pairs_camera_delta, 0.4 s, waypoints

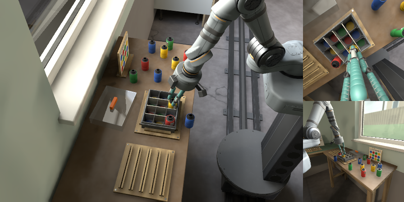R 95 -7 1241, -22 52 83, 5 -84 54, 24. Base. Camera 1046, 1 -63 -77

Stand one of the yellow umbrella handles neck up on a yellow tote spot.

position x=+0 y=-7 z=-7 rotation rx=-0.1 ry=+0.0 rz=+0.0 grip=+1 | base forward=+0 left=+0 turn_left=+0.0
